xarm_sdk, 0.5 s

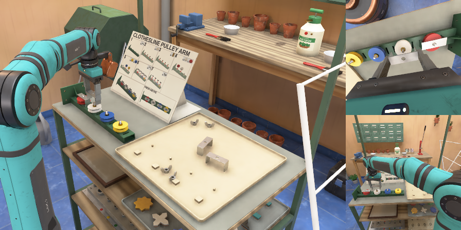R 435 426 101, 0 0 -100, -7 100 0, 72. Camera -21 -685 667, 53 69 -49, 80 -61 2
arm.set_servo_cartesian([435.4, 426.3, 101.3, 179.9, 0.1, -175.8])
arm.set_gripper_position(553)

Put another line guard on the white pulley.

arm.set_servo_cartesian([435.5, 426.0, 89.1, 179.9, 0.1, -175.9])
arm.set_gripper_position(460)
